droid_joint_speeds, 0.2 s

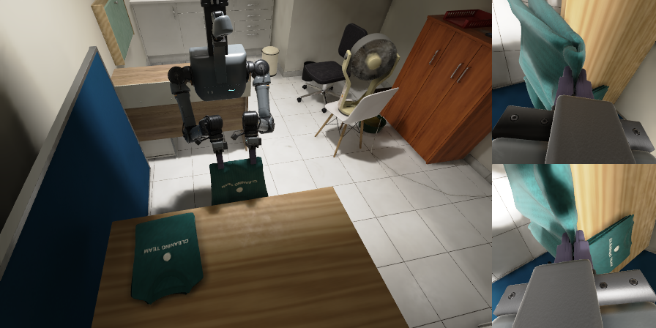R joints 39 -4 -20 101 -5 -105 -66, 628 -79 975, 58 3 -81, 81 0 58, 7. L joints 42 1 -30 101 24 -106 97, 626 81 974, 57 -4 -82, 82 0 57, 8. Torso joints 298. Base. Camera 1394 -114 1838, -65 14 -75, 19 98 1

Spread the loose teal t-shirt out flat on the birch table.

[0.06, -0.01, 0.02, -0.09, 0.00, 0.04, -0.01, 1.00, 0.05, -0.04, 0.04, -0.09, -0.01, 0.04, -0.03, 1.00, 0.000, 0.058, 0.000, 0.00]
